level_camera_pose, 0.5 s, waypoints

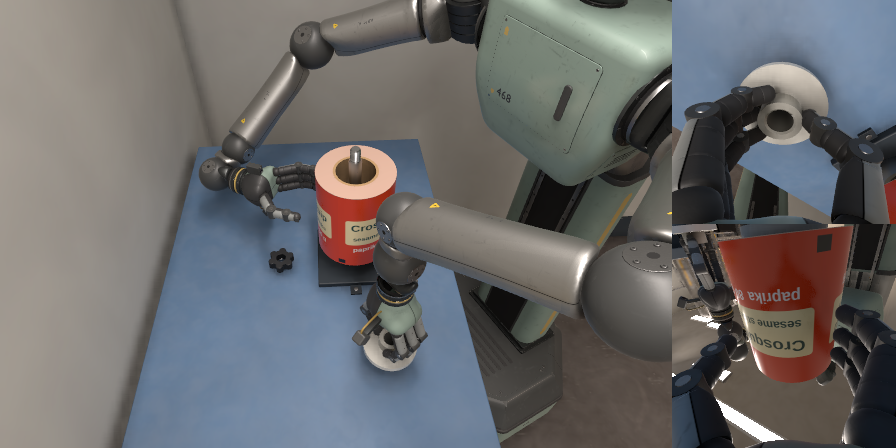R -71 665 681, 90 -8 -43, 43 -2 90, 94, tips 0 -56 145, 23 55 147, 0 56 146, -23 56 146. L 85 749 404, 0 100 0, -70 0 71, 37, tips 0 24 143, 23 -17 144, 0 -30 147, -23 -24 145. Base. Camera 818, -1 74 67, 100 1 0
R482666420590492457543498590094t500500500i500500500m500500500r500500500 L521687351500600500430500571037t500500500i500500500m500500500r500500500 B500500500

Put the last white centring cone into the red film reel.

R481666421588492452548502588094t500500501r500501500 L521683351500600500430500571022t500484495i500502500m500518496r500510498
